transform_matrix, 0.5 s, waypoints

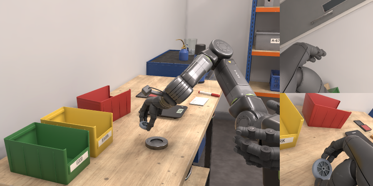R 324 -488 109, 24 -21 -95, -10 -98 19, 40, tips 15 18 125, 24 73 126, 6 74 125, -10 43 56, -22 42 51. L 386 102 352, 40 -91 13, -91 -38 17, 96, tips 15 12 123, 21 -106 124, 4 -106 125, -13 -107 122, -28 -104 102. Camera 756 451 545, -38 -88 -29, -92 40 -1
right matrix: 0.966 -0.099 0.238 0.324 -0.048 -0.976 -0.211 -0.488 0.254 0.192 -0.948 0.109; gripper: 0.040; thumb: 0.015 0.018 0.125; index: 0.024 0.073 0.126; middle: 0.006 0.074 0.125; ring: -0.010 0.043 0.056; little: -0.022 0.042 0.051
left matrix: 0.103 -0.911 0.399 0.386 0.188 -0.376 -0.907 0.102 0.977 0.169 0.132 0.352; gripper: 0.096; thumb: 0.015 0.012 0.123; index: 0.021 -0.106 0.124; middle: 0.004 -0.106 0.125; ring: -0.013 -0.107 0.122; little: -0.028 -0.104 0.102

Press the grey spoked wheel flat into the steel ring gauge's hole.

right matrix: 0.999 -0.013 0.045 0.272 -0.011 -0.999 -0.040 -0.504 0.046 0.040 -0.998 0.071; gripper: 0.026; thumb: 0.016 0.032 0.122; index: 0.023 0.066 0.125; middle: 0.006 0.069 0.124; ring: -0.011 0.042 0.057; little: -0.021 0.040 0.052
left matrix: 0.103 -0.910 0.401 0.386 0.188 -0.378 -0.907 0.102 0.977 0.169 0.132 0.352
